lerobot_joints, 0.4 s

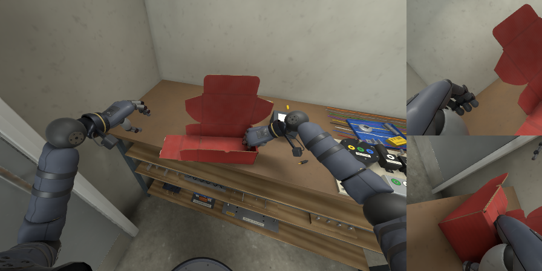R joints 54 33 -51 78 89 -71 -85, 603 -130 840, 35 10 -93, -28 96 0, 3, tips 15 31 124, 20 50 125, 2 47 124, -12 45 121, -28 49 109. L joints 9 36 13 129 50 -66 1, 525 286 1010, 53 -18 -83, -78 27 -56, 48, tips 15 -16 124, 21 -78 125, 4 -79 125, -12 -79 122, -27 -81 109. Torso joints 652. Base. Head 8 45. Camera 130 12 1366, 70 10 -71, 14 -99 0
{"right_j1.pos": 53.9, "right_j2.pos": 33.4, "right_j3.pos": -51.4, "right_j4.pos": 77.5, "right_j5.pos": 89.4, "right_j6.pos": -70.7, "right_j7.pos": -84.9, "right_grip.pos": 3, "right_thumb_x.pos": 15.4, "right_thumb_y.pos": 30.6, "right_thumb_z.pos": 124.0, "right_index_x.pos": 20.4, "right_index_y.pos": 49.6, "right_index_z.pos": 125.4, "right_middle_x.pos": 2.4, "right_middle_y.pos": 46.9, "right_middle_z.pos": 124.4, "right_ring_x.pos": -12.0, "right_ring_y.pos": 45.0, "right_ring_z.pos": 121.0, "right_little_x.pos": -27.5, "right_little_y.pos": 49.1, "right_little_z.pos": 109.1, "left_j1.pos": 9.3, "left_j2.pos": 36.0, "left_j3.pos": 13.4, "left_j4.pos": 129.4, "left_j5.pos": 49.9, "left_j6.pos": -66.0, "left_j7.pos": 0.8, "left_grip.pos": 50, "left_thumb_x.pos": 15.0, "left_thumb_y.pos": -15.5, "left_thumb_z.pos": 124.5, "left_index_x.pos": 21.2, "left_index_y.pos": -77.9, "left_index_z.pos": 125.2, "left_middle_x.pos": 3.8, "left_middle_y.pos": -78.6, "left_middle_z.pos": 125.4, "left_ring_x.pos": -12.5, "left_ring_y.pos": -79.0, "left_ring_z.pos": 121.8, "left_little_x.pos": -27.3, "left_little_y.pos": -81.3, "left_little_z.pos": 109.4, "t1.pos": 652.3, "forward.pos": 0.0, "left.pos": 0.0, "turn_left.pos": 0.0, "pan.pos": 7.9, "tilt.pos": 45.0}

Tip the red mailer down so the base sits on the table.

{"right_j1.pos": 55.6, "right_j2.pos": 31.8, "right_j3.pos": -52.5, "right_j4.pos": 75.1, "right_j5.pos": 88.8, "right_j6.pos": -72.9, "right_j7.pos": -80.8, "right_grip.pos": 1, "right_thumb_x.pos": 15.4, "right_thumb_y.pos": 29.4, "right_thumb_z.pos": 124.1, "right_index_x.pos": 20.6, "right_index_y.pos": 50.6, "right_index_z.pos": 125.4, "right_middle_x.pos": 2.4, "right_middle_y.pos": 47.9, "right_middle_z.pos": 124.4, "right_ring_x.pos": -12.0, "right_ring_y.pos": 46.0, "right_ring_z.pos": 121.0, "right_little_x.pos": -27.5, "right_little_y.pos": 49.4, "right_little_z.pos": 109.0, "left_j1.pos": 9.4, "left_j2.pos": 36.0, "left_j3.pos": 13.3, "left_j4.pos": 129.3, "left_j5.pos": 49.8, "left_j6.pos": -66.0, "left_j7.pos": 0.8, "left_grip.pos": 49, "left_thumb_x.pos": 15.0, "left_thumb_y.pos": -16.0, "left_thumb_z.pos": 124.5, "left_index_x.pos": 21.2, "left_index_y.pos": -78.0, "left_index_z.pos": 125.2, "left_middle_x.pos": 3.8, "left_middle_y.pos": -78.7, "left_middle_z.pos": 125.4, "left_ring_x.pos": -12.5, "left_ring_y.pos": -79.7, "left_ring_z.pos": 121.8, "left_little_x.pos": -27.3, "left_little_y.pos": -81.2, "left_little_z.pos": 109.4, "t1.pos": 652.1, "forward.pos": 0.1, "left.pos": 0.0, "turn_left.pos": 0.0, "pan.pos": 8.0, "tilt.pos": 45.0}
